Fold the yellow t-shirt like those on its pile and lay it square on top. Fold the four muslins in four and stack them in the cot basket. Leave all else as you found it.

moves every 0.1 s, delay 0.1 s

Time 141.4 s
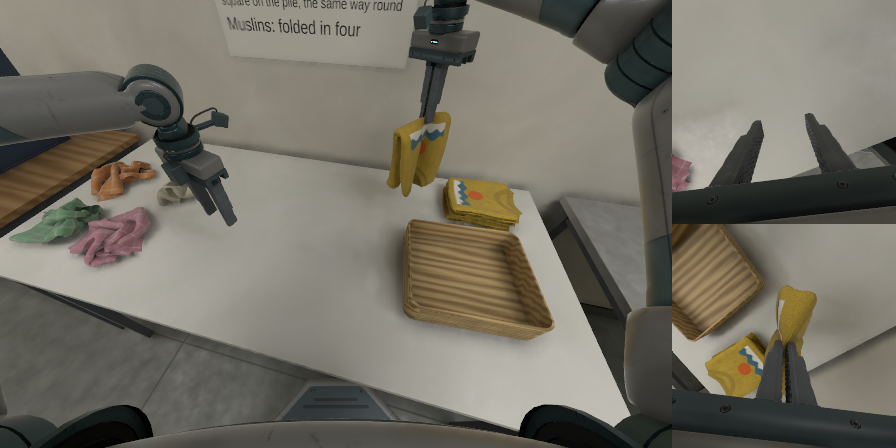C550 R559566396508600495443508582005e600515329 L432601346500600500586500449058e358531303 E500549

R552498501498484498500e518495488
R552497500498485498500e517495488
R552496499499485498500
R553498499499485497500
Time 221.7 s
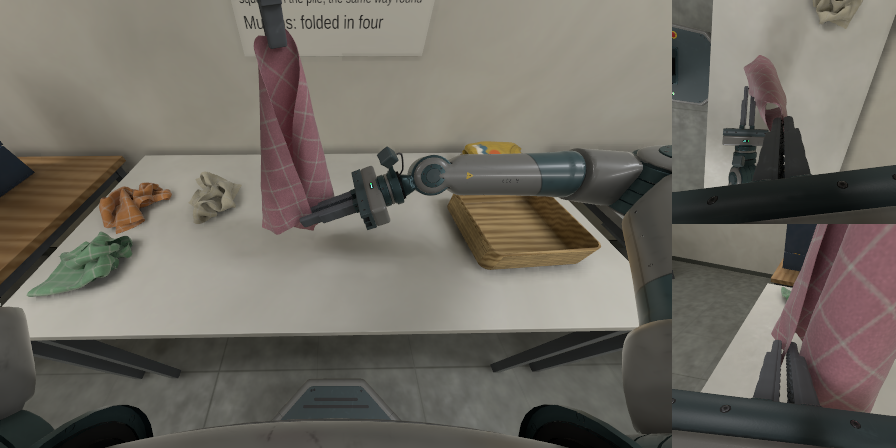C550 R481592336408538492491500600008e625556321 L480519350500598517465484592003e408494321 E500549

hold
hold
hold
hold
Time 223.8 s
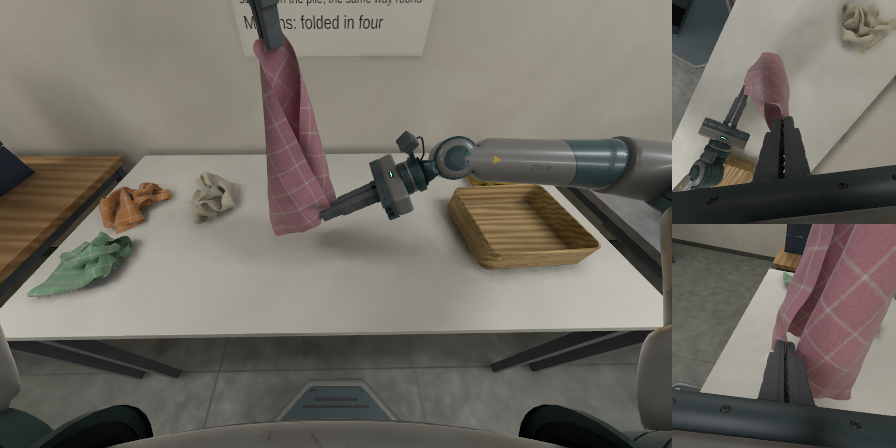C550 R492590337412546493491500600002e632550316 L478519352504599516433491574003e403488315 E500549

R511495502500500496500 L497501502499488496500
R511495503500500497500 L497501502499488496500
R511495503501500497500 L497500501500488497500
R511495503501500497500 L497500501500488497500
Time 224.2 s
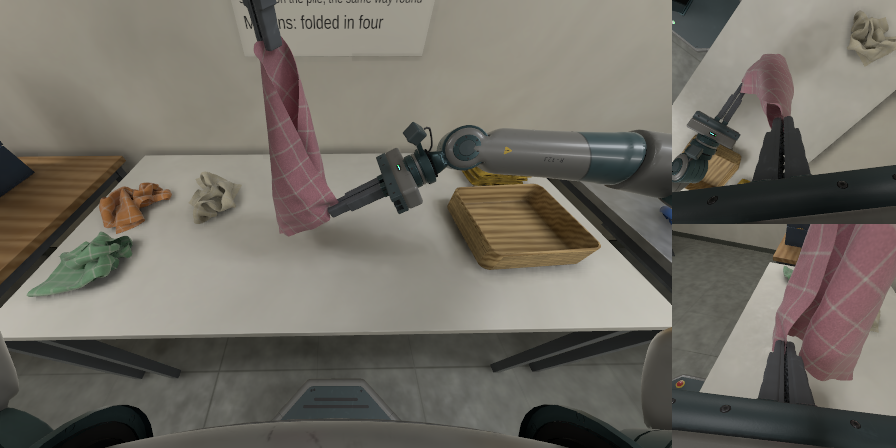C550 R497588339414550493492500600002e634548314 L477520353506598516421495561003e401489314 E500549

R511495502501500496500 L496500502500488497500e496499497
R511494502500500496500 L496501502499488497500
R510494503500500496500 L496501503499487497500
R510494504500500497500e502491497 L497501502500488496500
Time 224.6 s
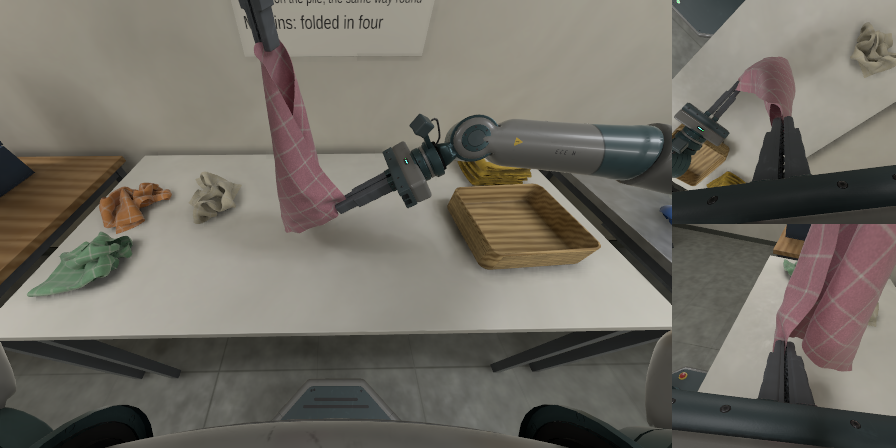C550 R501586340416554493491500600002e636546312 L476520354507598517414498550003e399488313 E500549

R510495504500500497500e502491497 L497501502500488496500
R511495503500500496500e502491497 L496501502500488496500
R511494503501500495500 L496501502499488496500
R510493503501501495500 L496501503498488496500
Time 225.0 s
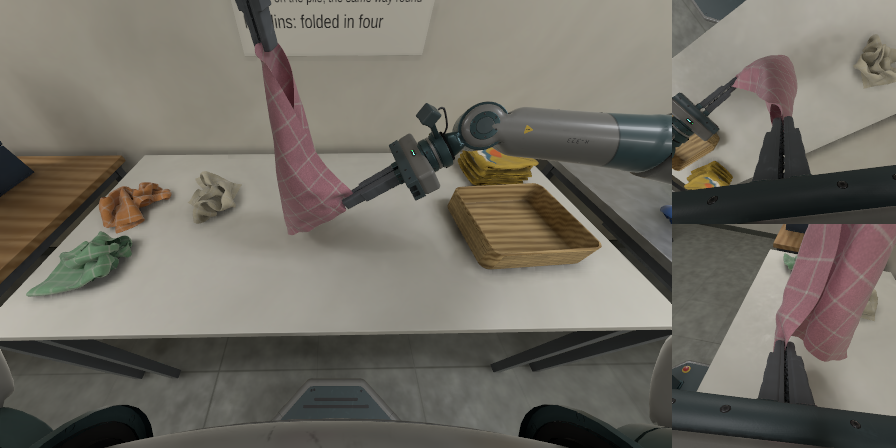C550 R505584341418557493492500600002e637542310 L475521355509598517406502535003e398488312 E500549

R510494504501501495500 L496502503498488496500
R510494504500501495500 L496502503498488496500
R511493505500500495500 L496502504498488496500
R511492505500500495500 L496502504498488496500e497501499
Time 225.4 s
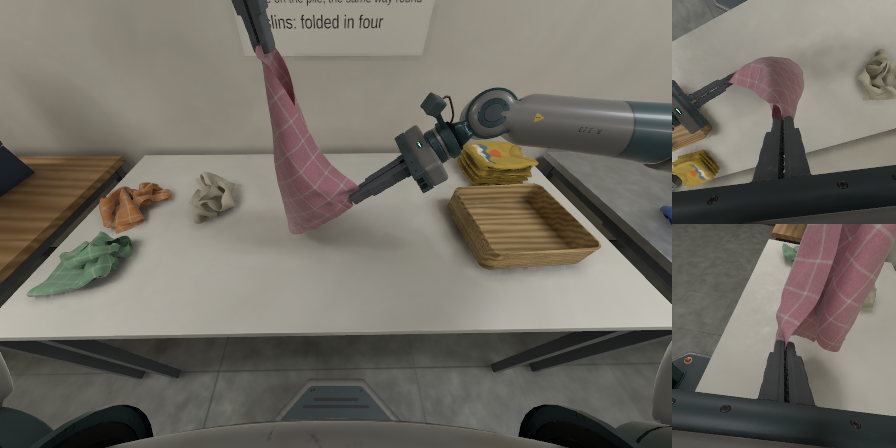C550 R509583343422562494493500600002e637539309 L474522357511598516403508521003e396489312 E500549

R511492505501500495500 L496502504498488496500
R511492506501501494500 L496502504498488496500
R511492507501501494500 L495502504498488496500
R511492507500501494500 L495502505498488496500
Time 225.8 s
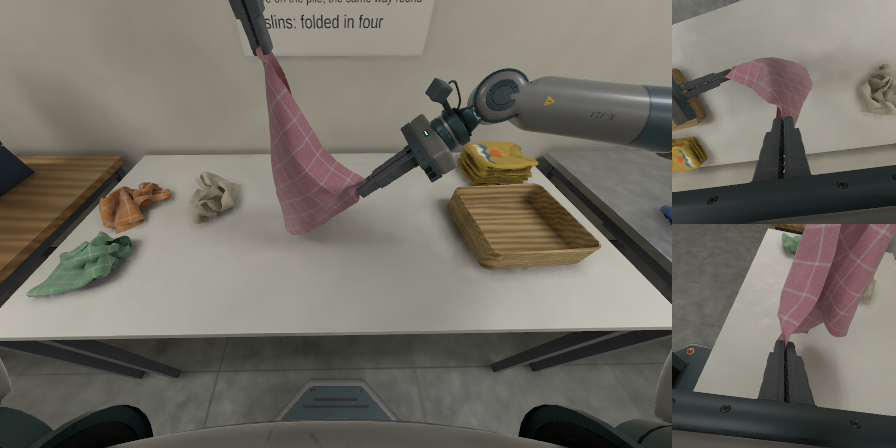C550 R513580345426567495493500600002e638536309 L473523359514598515401513507003e394489311 E500549

R510492507500501495500 L495503505498488496500
R510491507500501495500 L496503506498488496500
R510491507500501495500 L496503505498488496500
R510491508501500495500 L496503506498489496500
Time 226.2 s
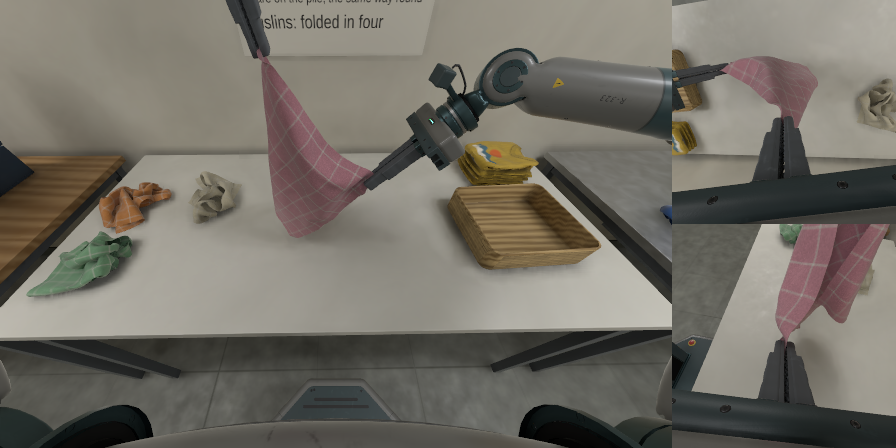C550 R517577348430571496494500600002e637532308 L471524361516598515402517492003e393491311 E500549

R510492508501500495500 L496503505498489496500
R507494505 L497502504
L498501501e499499500
R501498500500501499500
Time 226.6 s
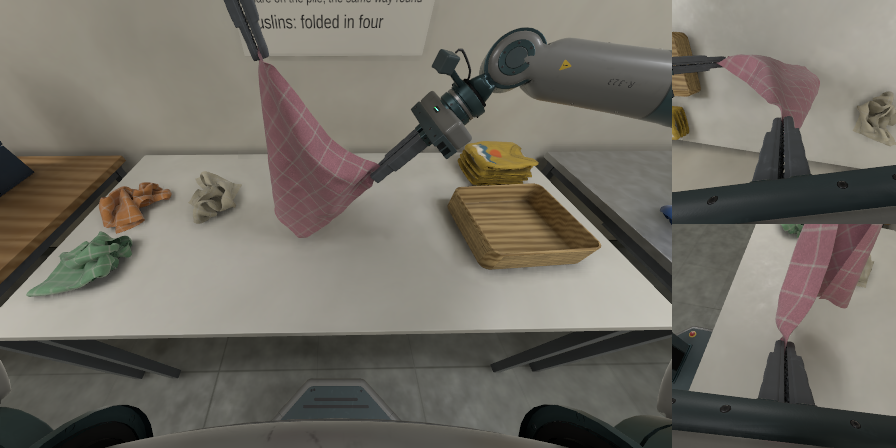C550 R520575351434575496494500600002e637530308 L470525363518597515404521481003e391492311 E500549

hold
hold
R499499499 L499499499500499500500
hold
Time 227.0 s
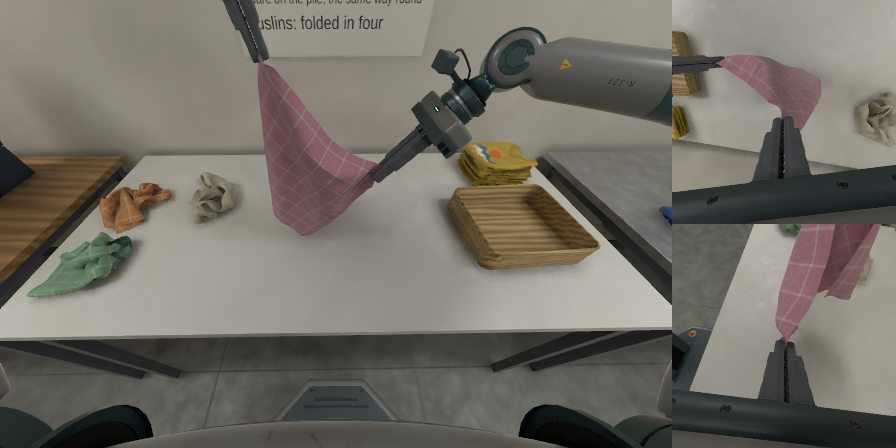C550 R520575351434575497495500600002e636529308 L470526363518597515404521480003e391492311 E500549

hold
hold
hold
hold
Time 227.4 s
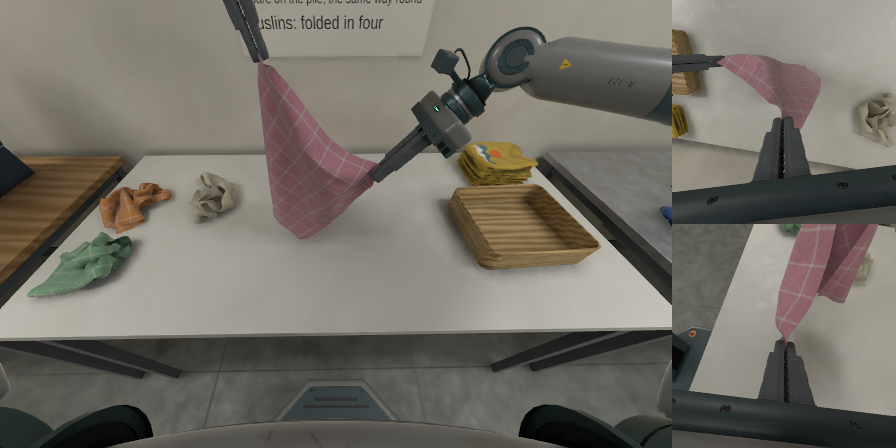C550 R520575351434575497495500600002e636529308 L470526363518597515404521480003e391492311 E500549

R503496502500500498500 L498501501500496498500
R506494506500500497500 L497502504499492497500
R508491509500500495500 L496504506498489496500
R509491509500500495500 L495504507498489496500
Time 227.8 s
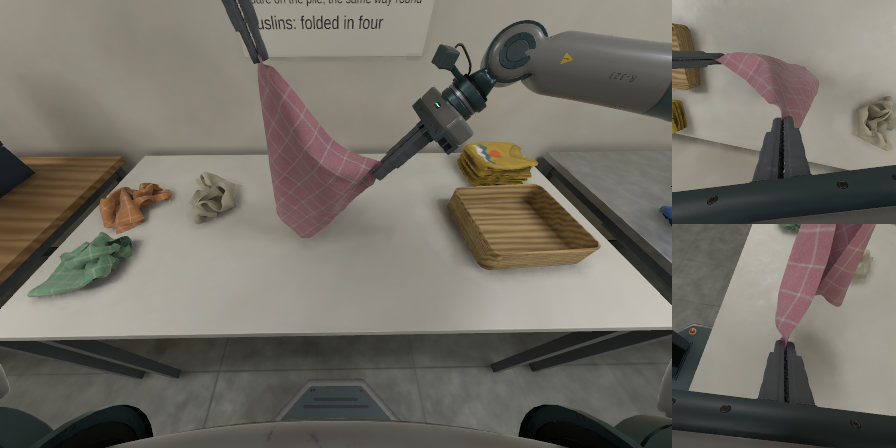C550 R521575352435576496495500600002e636528308 L470526364519597515406522476003e390492311 E500549

R509490510501501495500 L496504507498488496500
R509490510501501495500 L496504507498488496500
R508490510501501494500 L496504507498488496500
R508491510500501494500 L496504508498488496500
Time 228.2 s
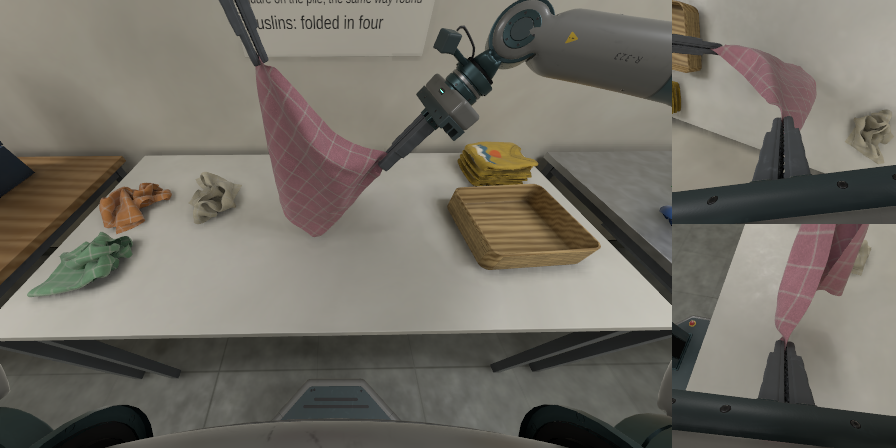C550 R524571356440580497495500600002e634525309 L468528367522596515412526461003e389493311 E500549

R507491511500501494500 L496504508498488496500
R507491511500501495500 L496504508498488496500e498503500
R506490511501500495500e489488505 L496504508498488496500e498502500
R506490511501501495500 L496504508498488496500e498503500
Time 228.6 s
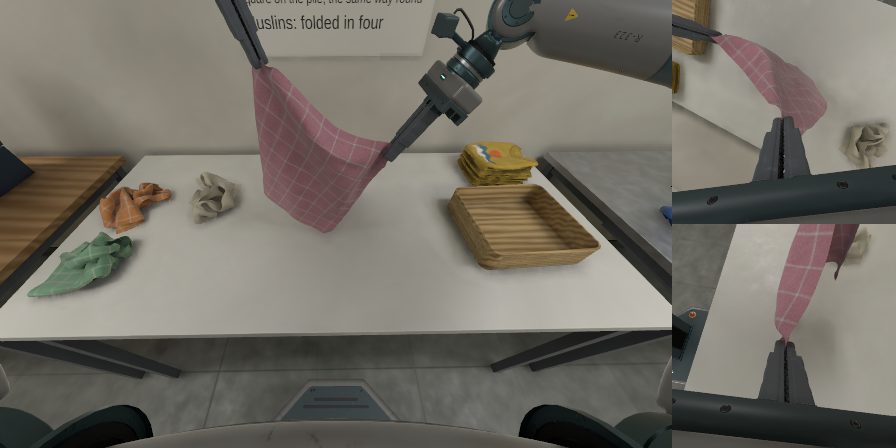C550 R527569360445584498496500600002e632522310 L467530370524596516419528449003e388495311 E500549

R506490511502501494500 L496504508498488496500e499504502
R506491512502501494500 L496505509497489496500e499505503
R505491513502501494500 L497505510497489496500
R505490513502501495500 L497505510497489496500
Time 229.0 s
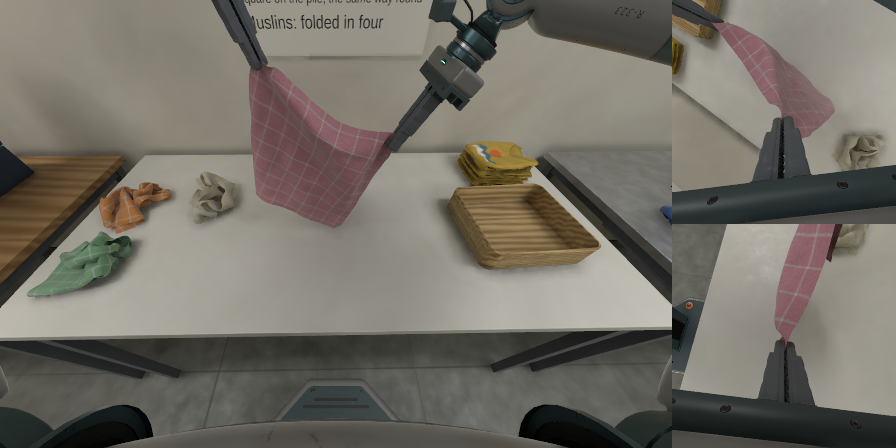C550 R529565365451587500497499600002e628517312 L466531374526595516429531436003e387495311 E500549

R504491513502501494500 L497506510497488496500
R504490514503501494500 L497506510496488496500
R504490515503502494500 L497506510496488496500
R504490515503502495500 L497506511496489497500
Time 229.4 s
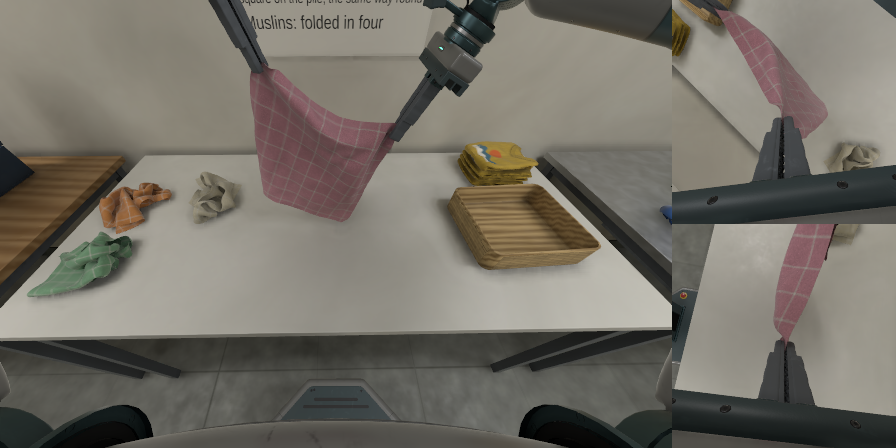C550 R531562370457590502498497600002e625514313 L465534378529594516441531426003e386497312 E500549

R505490516503502495500 L497506512497489497500
R505490517503501495500 L497506513497489497500
R504490517503501494500 L497507513497488496500
R504489518503501494500 L497507514496488496500e504505506
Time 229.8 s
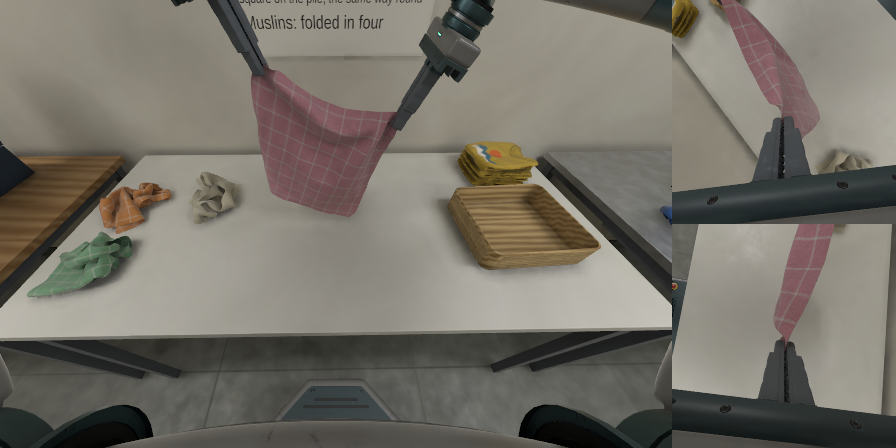C550 R532559376463593506499494600002e621511315 L464536382530594516452529417003e387499313 E500549

R504487523504502493500 L496510518495485495500e505506507
R505485530504502491500 L495512522494482494500e507507509
R505484533504502491500 L495513525494481494500e507510511
R504484533504502491500 L495513525494482494500e508510511
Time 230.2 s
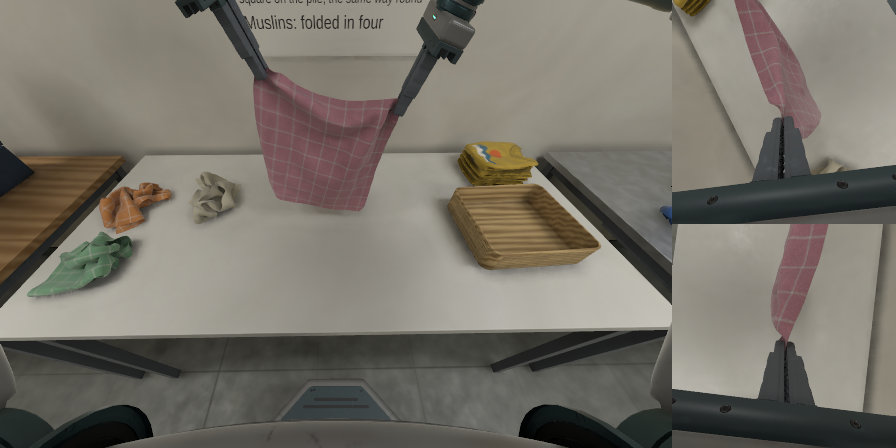C550 R534555385471595510500490599002e614507318 L463540389533593516470526408003e388500315 E500549

R504485530504502492500 L496512523495484495500
R504486527504502493500 L497511520496485495500
R503488523504501494500 L498509517497487496500
R502489520504501494500 L498508515497489496500
